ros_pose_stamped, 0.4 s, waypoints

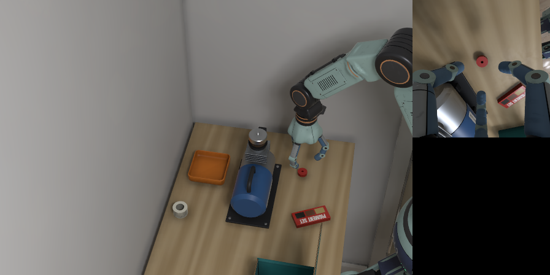R 255 -271 84, 0 0 -100, -27 96 0, 63, tips 0 -40 147, 35 20 146, -34 20 146. Camera 665 1020 1567, -7 -69 -72, -99 15 -4
pose: {position: {x: 0.2547, y: -0.2708, z: 0.0840}, orientation: {x: 0.134, y: -0.991, z: 0.000, w: 0.001}}
gripper: {position: 0.0634}
thumb: {thumb_x: 0.0000, thumb_y: -0.0396, thumb_z: 0.1466}
index: {index_x: 0.0347, index_y: 0.0200, index_z: 0.1464}
middle: {middle_x: -0.0341, middle_y: 0.0198, middle_z: 0.1461}

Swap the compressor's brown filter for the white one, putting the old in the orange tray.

pose: {position: {x: 0.2904, y: -0.2707, z: 0.2273}, orientation: {x: 0.134, y: -0.991, z: -0.001, w: 0.002}}
gripper: {position: 0.0641}
thumb: {thumb_x: 0.0000, thumb_y: -0.0402, thumb_z: 0.1459}
index: {index_x: 0.0344, index_y: 0.0197, index_z: 0.1461}
middle: {middle_x: -0.0345, middle_y: 0.0200, middle_z: 0.1460}
